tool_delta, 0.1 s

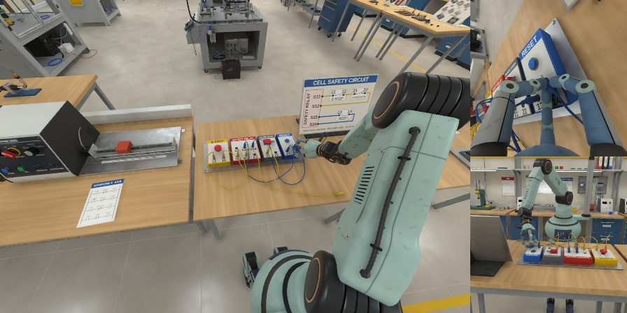R 329 655 530, -37 67 64, 35 74 -57, 8, tips 0 -11 142, 12 3 143, -12 3 143. Base. Camera 715, 0 81 58, 100 0 0

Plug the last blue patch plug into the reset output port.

R500490491500500500492t500501499i492499497m507500497 B500500500
